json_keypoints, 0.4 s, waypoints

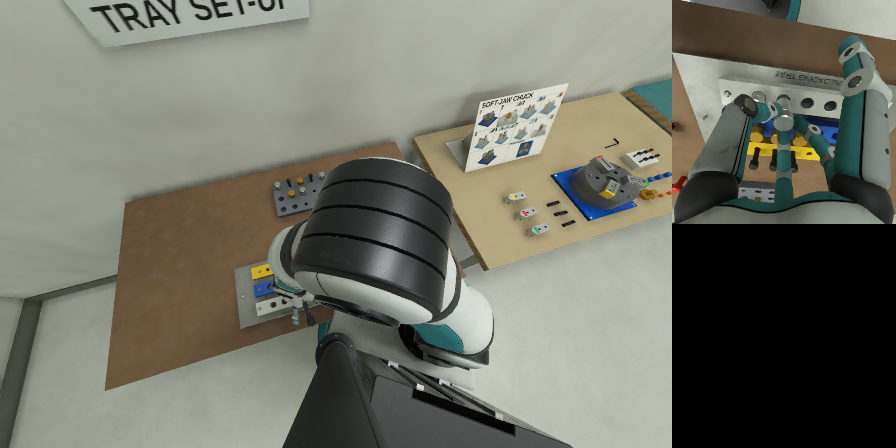R 58 339 84, 0 0 -100, 21 98 0, 19, tips 0 -17 145, 90 -30 145, 11 14 146, -11 14 146, -90 -29 145. Base. Head 18 66. Camera -3 208 875, 39 12 -91, 30 -95 0
{"arm": {"points": [57.7, 339.3, 204.2, 53.9, 320.1, 84.2, 62.0, 358.3, 84.2], "thumb": [0.0, -17.1, 145.1], "index": [89.6, -29.5, 145.0], "middle": [10.5, 14.1, 145.9], "ring": [-10.5, 14.4, 145.5], "little": [-89.8, -29.2, 144.7]}, "base": [0.0, 0.0, 0.000], "head": [0.307, 1.147]}

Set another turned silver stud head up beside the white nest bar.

{"arm": {"points": [59.5, 340.3, 204.2, 57.2, 327.7, 84.3, 62.6, 351.9, 84.2], "thumb": [0.0, 1.8, 133.2], "index": [89.5, -29.6, 145.1], "middle": [-1.2, -1.5, 135.0], "ring": [0.3, -0.1, 135.6], "little": [-89.5, -29.0, 144.9]}, "head": [0.297, 1.143]}
